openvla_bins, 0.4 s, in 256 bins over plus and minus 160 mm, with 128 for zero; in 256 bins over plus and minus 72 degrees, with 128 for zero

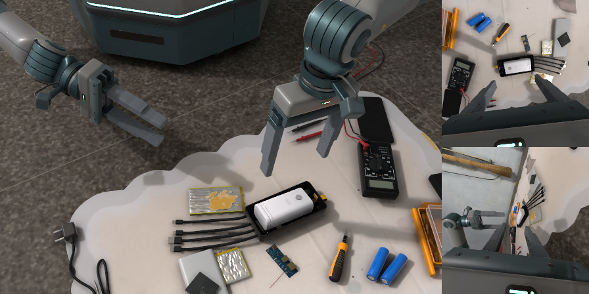R -120 -31 813, 85 52 -10, -23 53 82, 52. L 133 20 760, -9 68 73, -90 26 -35, 108. Camera 737, 0 -64 -77

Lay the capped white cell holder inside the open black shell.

128 128 128 128 128 128 104 129 114 122 128 128 128 216
